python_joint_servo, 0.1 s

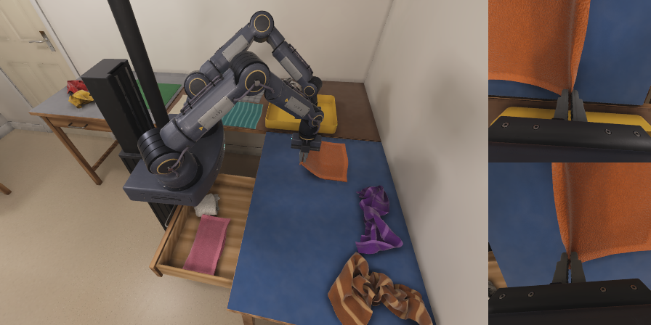R joints -37 69 -17 73 -2 49 -55, 518 57 878, 0 0 -100, 100 -8 0, 4. L joints 18 51 16 86 -44 50 -73, 536 261 877, 1 0 -100, -100 8 -1, 4. Torso joints 576. Base. Camera 397 -660 1589, -13 68 -72, 99 14 -5
right.servo_j([-0.648, 1.201, -0.301, 1.275, -0.034, 0.851, -0.953])
right.gripper.move(0.004)
left.servo_j([0.315, 0.886, 0.276, 1.499, -0.761, 0.872, -1.266])
left.gripper.move(0.004)
torso.move(0.576)
base.move(0.000, 0.000, 0.000)

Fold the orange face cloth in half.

right.servo_j([-0.697, 1.140, -0.301, 1.398, -0.036, 0.804, -0.918])
right.gripper.move(0.002)
left.servo_j([0.326, 0.809, 0.269, 1.624, -0.767, 0.830, -1.237])
left.gripper.move(0.002)
